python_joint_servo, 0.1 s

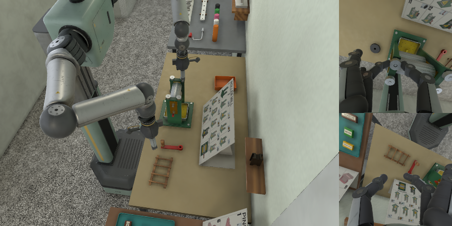R joints 109 73 -120 125 -77 -3 22, 392 -369 326, 0 0 -100, -46 89 0, 36, tips 0 -28 145, 23 102 129, 0 26 147, -23 102 129. L joints 102 23 -128 108 -55 0 -87, 464 123 252, 0 0 -100, 19 -98 0, 20, tips 0 20 145, 23 -79 145, 0 -18 146, -23 -79 145. Torso joints 919. Base. Camera 606 -939 1277, -13 61 -78, 99 16 -5
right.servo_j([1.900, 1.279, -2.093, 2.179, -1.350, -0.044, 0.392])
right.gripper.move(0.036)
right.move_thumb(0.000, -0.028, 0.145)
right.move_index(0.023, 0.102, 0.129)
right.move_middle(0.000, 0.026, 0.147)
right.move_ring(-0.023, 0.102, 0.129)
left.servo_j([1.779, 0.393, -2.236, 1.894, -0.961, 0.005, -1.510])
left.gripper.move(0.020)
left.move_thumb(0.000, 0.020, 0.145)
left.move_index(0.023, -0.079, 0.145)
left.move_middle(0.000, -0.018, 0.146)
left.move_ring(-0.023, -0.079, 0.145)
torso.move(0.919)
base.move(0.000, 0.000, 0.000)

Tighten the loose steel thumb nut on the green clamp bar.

right.servo_j([1.899, 1.280, -2.094, 2.180, -1.348, -0.046, 0.392])
right.move_thumb(0.000, -0.028, 0.144)
right.move_middle(0.000, 0.026, 0.146)
right.move_ring(-0.023, 0.102, 0.130)
left.servo_j([1.774, 0.397, -2.229, 1.899, -0.967, -0.001, -1.970])
left.gripper.move(0.006)
left.move_thumb(0.000, 0.006, 0.140)
left.move_middle(0.000, 0.004, 0.137)
